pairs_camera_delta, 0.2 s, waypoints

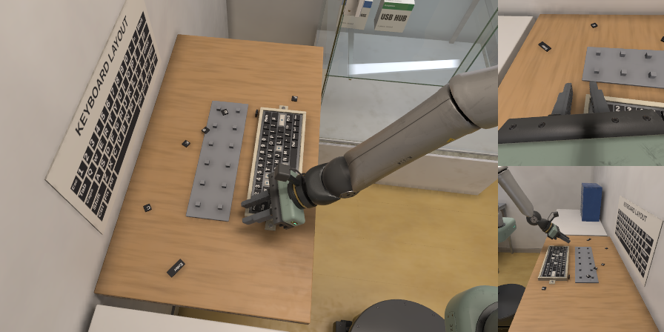R -1 99 805, -79 35 50, -7 -87 50, 27. Base. Camera 1652, -1 -49 -87

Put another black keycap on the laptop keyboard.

position x=-30 y=+17 z=-13 rotation rx=-0.1 ry=-5.1 rz=-7.5 | base forward=+0 left=+0 turn_left=+0.0
